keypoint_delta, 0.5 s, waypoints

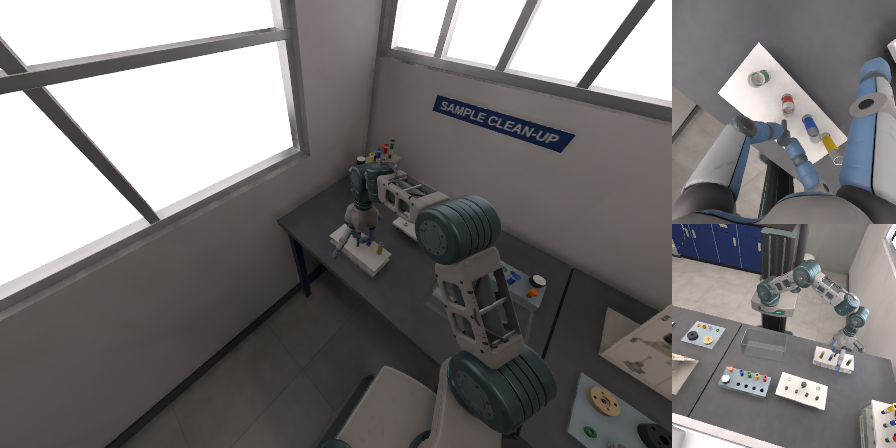R 82 630 484, 0 100 -1, 71 0 -70, 10, tips 0 -15 156, 119 0 143, 0 15 157, -119 0 143. Base. Camera 733, 0 76 65, 100 0 0

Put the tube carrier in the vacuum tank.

R510450490506500491494500509t500535472i487500510m500450447r513500509 B500500500
